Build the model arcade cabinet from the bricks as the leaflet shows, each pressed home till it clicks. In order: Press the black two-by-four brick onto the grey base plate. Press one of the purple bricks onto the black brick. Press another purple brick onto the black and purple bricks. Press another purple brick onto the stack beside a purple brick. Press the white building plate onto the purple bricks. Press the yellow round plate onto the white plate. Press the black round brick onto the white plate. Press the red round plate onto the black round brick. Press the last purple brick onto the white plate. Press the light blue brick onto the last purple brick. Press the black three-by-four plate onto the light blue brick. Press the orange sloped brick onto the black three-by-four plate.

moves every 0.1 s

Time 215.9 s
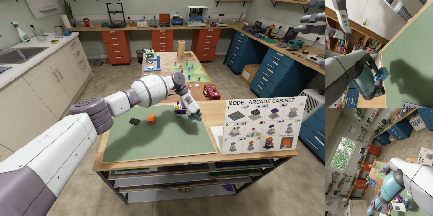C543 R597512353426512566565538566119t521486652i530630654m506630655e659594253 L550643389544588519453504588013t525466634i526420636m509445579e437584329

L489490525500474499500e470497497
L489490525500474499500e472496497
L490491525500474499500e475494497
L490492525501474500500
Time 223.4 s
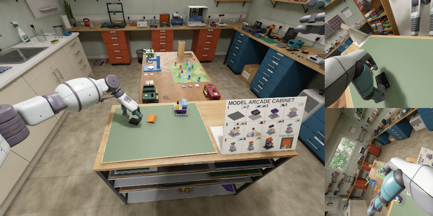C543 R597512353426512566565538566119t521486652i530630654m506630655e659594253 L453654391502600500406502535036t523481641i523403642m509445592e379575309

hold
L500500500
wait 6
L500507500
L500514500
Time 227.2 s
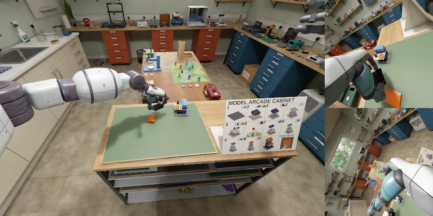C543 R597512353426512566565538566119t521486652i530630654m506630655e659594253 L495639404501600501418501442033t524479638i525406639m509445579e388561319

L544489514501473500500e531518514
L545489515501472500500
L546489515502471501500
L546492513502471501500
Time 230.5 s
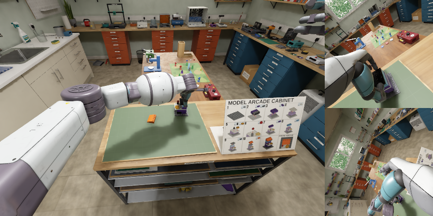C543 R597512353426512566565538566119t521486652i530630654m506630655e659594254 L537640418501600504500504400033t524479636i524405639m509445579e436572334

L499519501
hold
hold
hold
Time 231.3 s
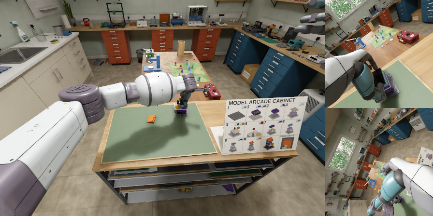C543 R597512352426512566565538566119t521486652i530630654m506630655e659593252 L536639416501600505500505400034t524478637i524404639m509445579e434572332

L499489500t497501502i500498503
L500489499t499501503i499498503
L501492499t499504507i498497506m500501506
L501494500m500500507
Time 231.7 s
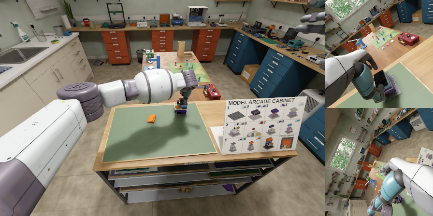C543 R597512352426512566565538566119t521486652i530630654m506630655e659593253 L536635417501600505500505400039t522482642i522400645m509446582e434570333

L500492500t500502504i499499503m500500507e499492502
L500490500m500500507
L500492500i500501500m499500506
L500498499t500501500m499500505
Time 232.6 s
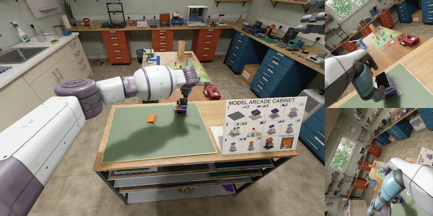C543 R597512352426512566565538566119t521486652i530630654m506630655e659593253 L536631417501600505500505400040t522483645i522401646m508445593e433568334

L500502500
hold
hold
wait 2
Lt500503502i499496503
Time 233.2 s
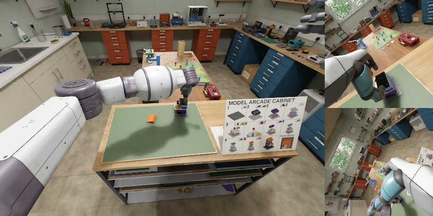C543 R597512352426512566565538566119t521486652i530630654m506630655e659593253 L536632417501600505500505400040t522483645i522401646m508445593e433568334

Lt502511506i499486507
Lt495522508i499477507
Lt499524505i501481504
Li501486499
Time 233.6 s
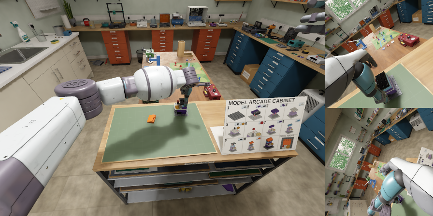C543 R597512352426512566565538566119t521486652i530630654m506630655e659593253 L536632417501600505500505400077t520508653i521376654m508445593e433568334

Lt502509499i501493499
hold
hold
hold
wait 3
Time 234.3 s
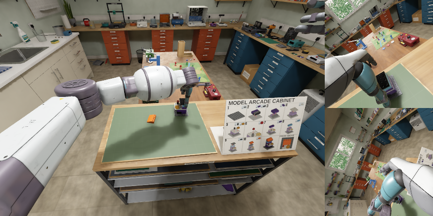C543 R597512352426512566565538566119t521486652i530630654m506630655e659593253 L536632417501600505500505400085t522513652i522370653m508445593e433568334

L497493499500500499500t500499500i500508502
L492488497500501498500t500496501i500511502
L478491493500502494500t500493501i500513501
L463501488499504491500t499490501i499511500e446507487
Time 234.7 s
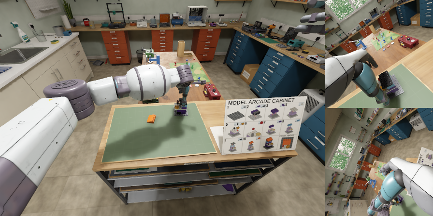C543 R597512352426512566565538566119t521486652i530630654m506630655e658594253 L530628415506600505498505400073t522508653i522384655m508445593e426568332

L453508486498505489500t499489501i499510500e436511480
L450511485498505488500t500489500i500505500e436514475
L451516484498505488500t500489500i500504500e439516471
L453518484497504489500t500498500i500504500e443515469
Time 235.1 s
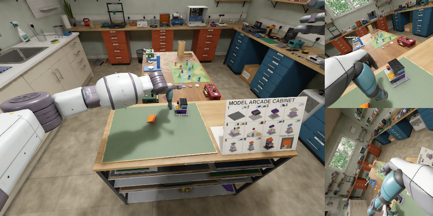C543 R597512353426512566565538566119t521486652i530630654m506630655e659594253 L513633409521598503492504400057t522495654i521391655m508445593e400573322

L454518485497504489500t500488501i501517500m501500497e448513468
L454520485497505489500t500499500i500501500m501500500e452511466
L455522486497505490500t500499500i500496500m500500501e457509467
L458521487498504490500t500501499i500492500e463507469
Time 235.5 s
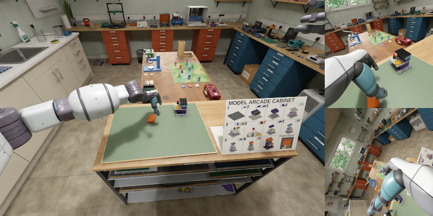C543 R597512352426512566565538566119t521486652i530630654m506630655e659594253 L492641401536593497485502401051t522492654i521395655m509445592e379578309

L465522489498504491500t500500499i500497500
L473518492498503493500
L483515495498502495500
L490513497498501497500
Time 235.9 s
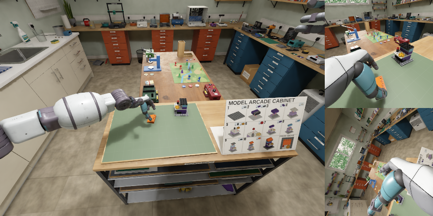C543 R597512352426512566565538566119t521486652i530630654m506630655e659593253 L482649398545589493481502402051t521491653i521393655m508445593e370580300

L495508499
L497505499500500499500
L498503499
L499502499
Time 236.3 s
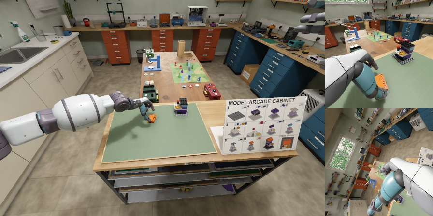C543 R597512352426512566565538566119t521486652i530630654m506630655e659593253 L481651397546588493481502402051t521491653i521393655m508445593e369581298

hold
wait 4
L500499500
hold
hold
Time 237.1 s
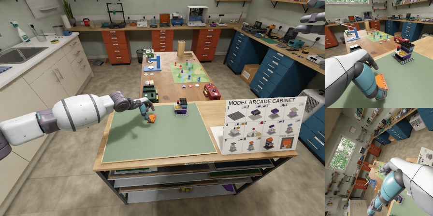C543 R597512352426512566565538566119t521486652i530630654m506630655e659593253 L481650397546589493481502402051t521491653i521393655m508445593e369581298

hold
L500507500500501500500
L500514500
L500517500
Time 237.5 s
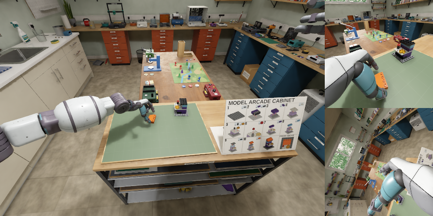C543 R597512352426512566565538566119t521486652i530630654m506630655e659593253 L481653397546589492480502402051t521491653i521393655m508445593e370582298

L501514500t500497500i500501500
L501509500t500494500i500504500
L500506500e501499502
Lt500495500i500504500e500497502
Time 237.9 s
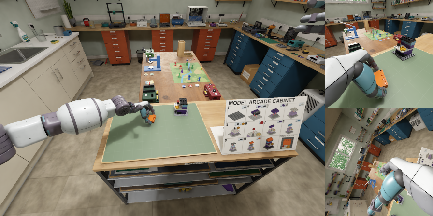C543 R597512352426512566565538566119t521486652i530630654m506630655e659593253 L481658397546589492480502402044t522486653i522397655m508445593e370584298

L500501500t500495500i500504500
Li500504500
Lt500496500i500505500
Lt500501500i500505500
Lt500495500i500506500m500500499
Lt501481498i502518498m500500496
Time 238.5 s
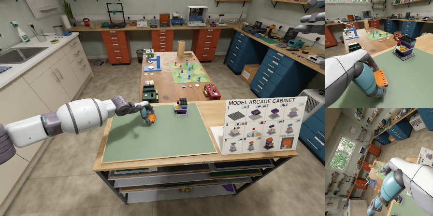C543 R597512352426512566565538566119t521486652i530630654m506630655e659593253 L481658397546589492480502402039t521483653i521402655m508445593e371584298

Lt502468494i504529494
L500499500t503466493i505532493m500500496
L500492500t503464492i505534492m500500496
L502484501m500500496
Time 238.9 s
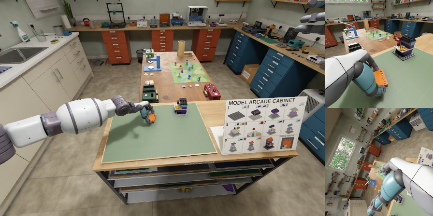C543 R597512352426512566565538566119t521486652i530630654m506630655e659593253 L481657397546588492480502402036t521480653i522403655m508445587e370583298

L512475505499499500500m500500496
L524470508499497500500m500500496
L535469512500496500500
L540471514500496500500m501500496e525496523
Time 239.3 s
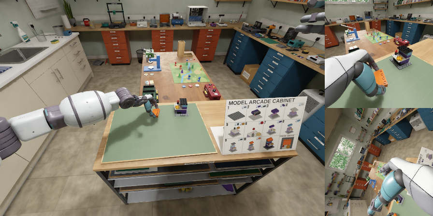C543 R597512352426512566565538566119t521486652i530630654m506630655e659593253 L490645401547588494484501401036t521480653i522403655m508445582e375581303

L543472516500496500500e530494526
L544474517501495501500e533495525
L545478516500495501500m500499498e537498525
L546479517500495500500e539498524
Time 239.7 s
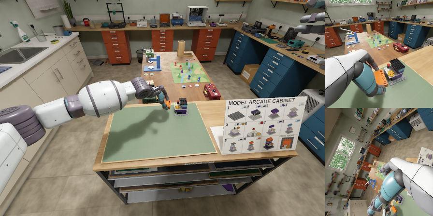C543 R597512353426512566565538566119t521486652i530630654m506630655e659593253 L509634408546589496491501400036t521480653i522403655m509445579e389579314

L547482517501495500500e541498523
L546486517501495500500e542499521
L541492514500495500500e539501517
L533499512501496500500e533502513
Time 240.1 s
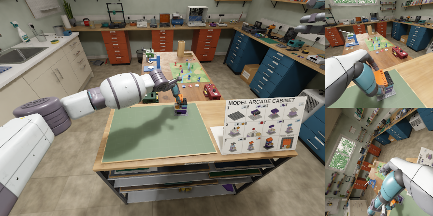C543 R597512353426512567565538566119t521486652i530630654m506630655e659593253 L526628415547588499497501400036t521480653i522403655m509444578e406579324

L520505508
L509509503501499500500
L503509501
L502506500
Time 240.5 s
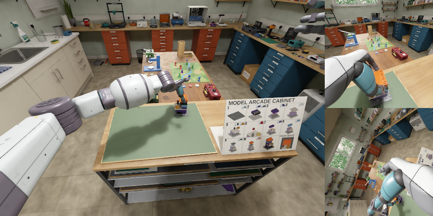C543 R597512352426512566565538566119t521486652i530630654m506630655e659593253 L534631417547588501500501400036t521480653i522403655m509444578e413580325

L501503500
L501502500500499500500
Lt505464492
hold
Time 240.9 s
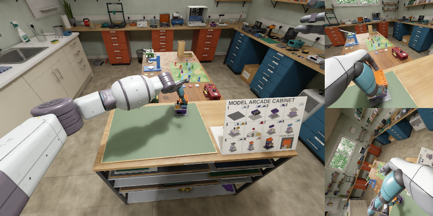C543 R597512352426512566565538566119t521486652i530630654m506630655e659593253 L535632417547588501501501400036t521480653i522403655m509444578e413581325

hold
hold
hold
hold
L499501500500501499500
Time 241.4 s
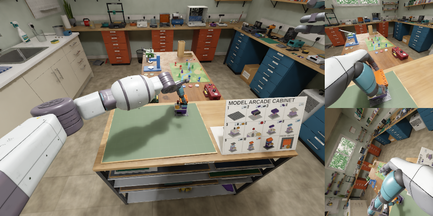C543 R597512352426512566565538566119t521486652i530630654m506630655e659593253 L534632417547588502501501400036t523480653i522403655m509444578e413581325

L499502499499502498500
L499503499
L500502500
L500503500
